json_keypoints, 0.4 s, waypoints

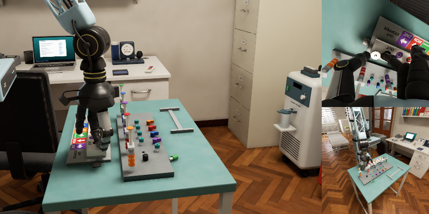R 456 -359 61, 0 0 -100, -24 97 0, 28, tips 0 -26 176, 30 104 173, 0 25 178, -30 102 172. Camera 394 -1228 466, 25 91 -34, 96 -27 -1
{"arm": {"points": [455.8, -359.3, 181.4, 461.5, -382.8, 61.5, 449.9, -336.1, 61.4], "thumb": [0.0, -26.3, 175.6], "index": [30.3, 104.1, 172.6], "middle": [0.0, 25.1, 177.6], "ring": [-30.3, 102.4, 172.5]}}

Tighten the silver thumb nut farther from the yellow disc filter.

{"arm": {"points": [455.2, -359.0, 181.8, 470.8, -373.0, 61.8, 438.9, -345.6, 61.8], "thumb": [0.0, -23.0, 175.6], "index": [30.3, 125.1, 156.6], "middle": [0.0, 22.5, 177.6], "ring": [-30.3, 124.8, 157.3]}}
